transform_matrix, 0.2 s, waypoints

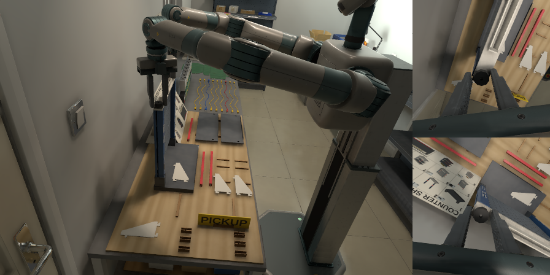R 752 -167 428, 0 0 -100, -39 92 0, 38. L 748 154 427, -1 0 -100, -86 -51 1, 38. Base. Camera 550 1064 861, 1 -85 -53, -100 -6 7
right matrix: -0.921 -0.389 0.001 0.752 -0.389 0.921 0.001 -0.167 -0.002 0.000 -1.000 0.428; gripper: 0.038
left matrix: 0.506 -0.863 -0.006 0.748 -0.863 -0.506 -0.003 0.154 -0.001 0.006 -1.000 0.427; gripper: 0.038
base: 0.000 0.000 0.000

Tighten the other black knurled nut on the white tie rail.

right matrix: -0.914 -0.406 0.001 0.752 -0.406 0.914 -0.001 -0.166 -0.001 -0.001 -1.000 0.429
left matrix: 0.522 -0.853 -0.005 0.748 -0.853 -0.522 -0.004 0.154 0.000 0.007 -1.000 0.427
